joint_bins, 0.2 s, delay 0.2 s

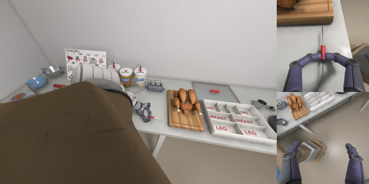R joints 18 116 19 141 -53 35 -129, 285 -293 412, 36 39 -85, 48 -86 -18, 126, tips 0 -74 146, 0 74 147. L joints -30 25 34 107 -67 -20 113, 270 390 21, 55 -33 -77, -53 -85 -1, 7, tips 0 13 130, 0 -11 131. Torso joints 653. Base. Head 67 45. Camera 44 75 646, 28 66 -70, 92 -39 0

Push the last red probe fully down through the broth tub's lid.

128 128 128 128 128 128 128 255 128 128 128 128 128 128 111 143 152 144 128 143 112 0 128 127 126 128 130 125 128 128 128 128 128 128
